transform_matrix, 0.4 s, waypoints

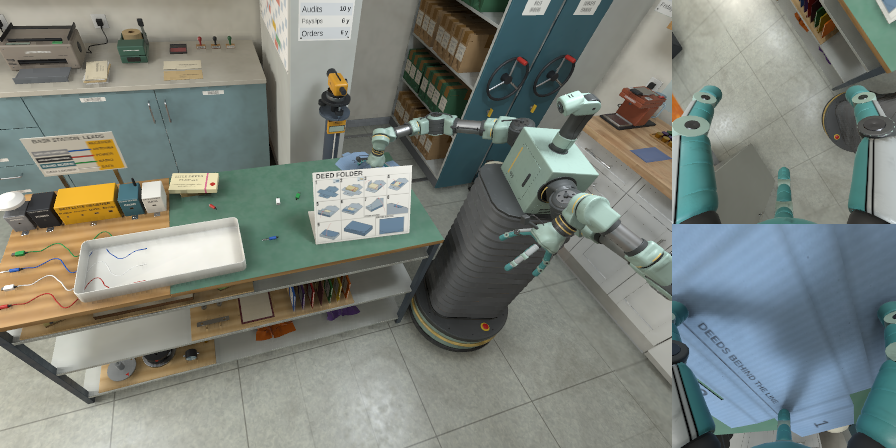R 598 -330 -2, 0 -1 -100, -37 -93 1, 142, tips 0 -104 131, 89 52 133, -90 52 133. L 274 415 339, 41 4 -91, 18 -98 3, 142, tips 0 82 147, 71 -41 147, -71 -41 147. Base. Camera 923 1046 1162, -8 -66 -74, -100 2 10
right matrix: 0.930 -0.369 -0.002 0.598 -0.369 -0.929 -0.009 -0.330 0.001 0.009 -1.000 -0.002; gripper: 0.142; thumb: 0.000 -0.104 0.131; index: 0.089 0.052 0.133; middle: -0.090 0.052 0.133
left matrix: 0.894 0.182 0.409 0.274 0.180 -0.983 0.044 0.415 0.410 0.034 -0.911 0.339; gripper: 0.142; thumb: 0.000 0.082 0.147; index: 0.071 -0.041 0.147; middle: -0.071 -0.041 0.147
base: 0.000 0.000 0.000

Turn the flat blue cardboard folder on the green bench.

right matrix: 1.000 -0.010 -0.009 0.590 -0.010 -1.000 -0.011 -0.338 -0.009 0.011 -1.000 -0.007; thumb: 0.000 -0.101 0.134; index: 0.091 0.049 0.133; middle: -0.089 0.052 0.133
left matrix: 0.894 0.183 0.410 0.274 0.180 -0.983 0.046 0.415 0.411 0.033 -0.911 0.339
